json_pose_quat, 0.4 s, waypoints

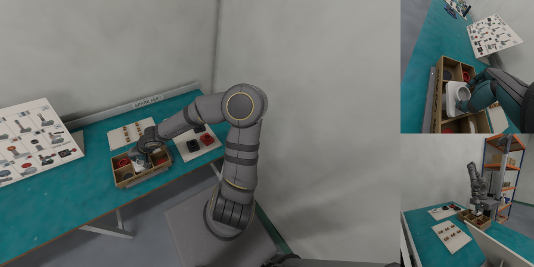R 403 211 886, 0 0 -100, 63 77 0, 20, tips 11 17 104, 12 60 105, 5 38 53. Base. Camera 6 124 1484, 54 -28 -79, -46 -89 0
{"arm": {"position": [0.403, 0.211, 0.886], "rotation": [0.001, -0.337, -0.942, -0.001], "gripper": 0.020, "thumb": [0.011, 0.017, 0.104], "index": [0.012, 0.060, 0.105], "middle": [0.005, 0.038, 0.053]}, "base": [0.000, 0.000, 0.000]}

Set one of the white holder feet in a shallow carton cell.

{"arm": {"position": [0.403, 0.211, 0.857], "rotation": [0.002, -0.340, -0.940, 0.000], "gripper": 0.004, "thumb": [0.013, 0.037, 0.099], "index": [0.015, 0.041, 0.099]}}
